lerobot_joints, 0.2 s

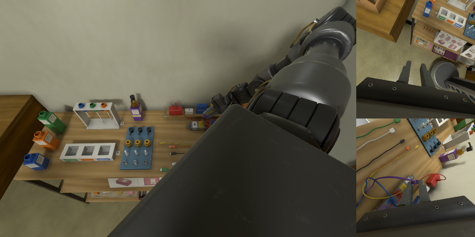R joints -10 94 -56 104 11 14 -11, 328 -528 176, 50 42 -76, 77 18 61, 16. L joints 76 89 -77 105 -61 11 71, 454 534 357, 40 -30 -87, -60 -80 0, 25. Torso joints 906. Base. Head -48 53. Camera 100 -55 813, 40 -45 -80, -74 -67 0
{"right_j1.pos": -10.0, "right_j2.pos": 94.4, "right_j3.pos": -56.4, "right_j4.pos": 103.9, "right_j5.pos": 10.6, "right_j6.pos": 14.3, "right_j7.pos": -10.8, "right_grip.pos": 14, "left_j1.pos": 76.1, "left_j2.pos": 89.4, "left_j3.pos": -76.9, "left_j4.pos": 104.7, "left_j5.pos": -61.2, "left_j6.pos": 10.5, "left_j7.pos": 70.7, "left_grip.pos": 22, "t1.pos": 906.1, "forward.pos": 0.0, "left.pos": 0.0, "turn_left.pos": 0.0, "pan.pos": -47.9, "tilt.pos": 53.1}

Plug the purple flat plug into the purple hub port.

{"right_j1.pos": -10.1, "right_j2.pos": 95.5, "right_j3.pos": -58.6, "right_j4.pos": 98.9, "right_j5.pos": 9.8, "right_j6.pos": 18.7, "right_j7.pos": 13.1, "right_grip.pos": 0, "left_j1.pos": 76.1, "left_j2.pos": 89.4, "left_j3.pos": -76.9, "left_j4.pos": 104.7, "left_j5.pos": -61.3, "left_j6.pos": 10.5, "left_j7.pos": 70.7, "left_grip.pos": 22, "t1.pos": 906.1, "forward.pos": 0.1, "left.pos": 0.0, "turn_left.pos": 0.0, "pan.pos": -47.9, "tilt.pos": 53.1}
